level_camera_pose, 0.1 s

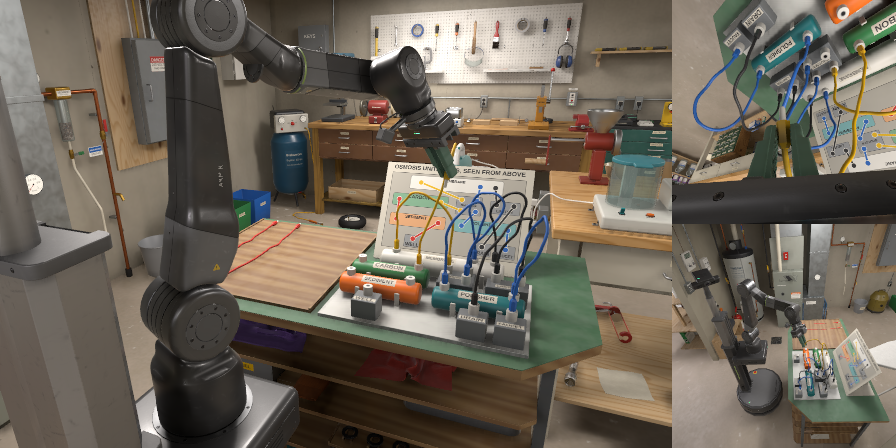R 220 215 915, 48 87 15, -52 14 84, 12. Base. Camera 1445, -1 33 94, 100 2 0
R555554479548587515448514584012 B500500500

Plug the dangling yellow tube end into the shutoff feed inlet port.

R559554491563577513469510595000
